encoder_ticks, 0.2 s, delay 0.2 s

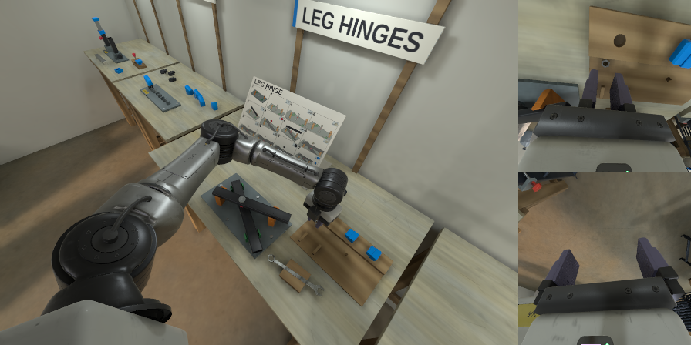R joints -32 95 46 141 103 -95 55, 299 -360 258, 0 0 -100, 0 -100 0, 94. L joints 64 57 -80 106 74 -83 66, 484 307 42, 0 0 -100, 30 -95 0, 23. Torso joints 260. Base. Head 68 49. Camera 189 72 647, 25 61 -75, 93 -37 0
1683,3128,2570,3651,3224,964,2670,94,2779,2693,1142,3254,2886,1102,2802,23,260,0,0,2048,2822,2605

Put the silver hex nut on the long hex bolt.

1683,3128,2570,3652,3224,963,2670,94,2776,2693,1141,3252,2881,1108,2801,23,260,0,0,2048,2821,2605
